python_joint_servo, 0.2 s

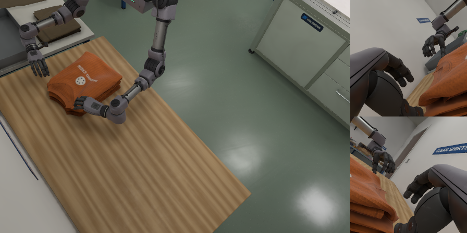R joints 18 14 72 94 -75 -87, 533 -148 112, 23 65 -73, 25 68 69, 45, tips 15 17 124, 23 77 125, 5 77 125, -13 77 121, -34 77 109. L joints 17 15 72 94 -74 -87, 533 153 113, 24 -64 -73, -25 68 -69, 46, tips 15 -16 125, 23 -77 125, 5 -77 125, -13 -77 122, -34 -77 110. Torso joints 559. Base. Camera 977 895 1362, -50 -24 -84, -63 76 16
right.servo_j([0.308, 0.250, 1.255, 1.634, -1.306, -1.523])
right.gripper.move(0.045)
right.move_thumb(0.015, 0.017, 0.124)
right.move_index(0.023, 0.077, 0.125)
right.move_middle(0.005, 0.077, 0.125)
right.move_ring(-0.013, 0.077, 0.121)
right.move_little(-0.034, 0.077, 0.109)
left.servo_j([0.302, 0.263, 1.262, 1.647, -1.300, -1.522])
left.gripper.move(0.046)
left.move_thumb(0.015, -0.016, 0.125)
left.move_index(0.023, -0.077, 0.125)
left.move_middle(0.005, -0.077, 0.125)
left.move_ring(-0.013, -0.077, 0.122)
left.move_little(-0.034, -0.077, 0.110)
torso.move(0.559)
base.move(0.000, 0.000, 0.000)

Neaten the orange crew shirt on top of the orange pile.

right.servo_j([0.310, 0.255, 1.323, 1.558, -1.337, -1.441])
right.move_ring(-0.014, 0.077, 0.121)
right.move_little(-0.035, 0.077, 0.109)
left.servo_j([0.304, 0.266, 1.333, 1.565, -1.330, -1.440])
left.move_ring(-0.013, -0.076, 0.122)
left.move_little(-0.035, -0.077, 0.109)
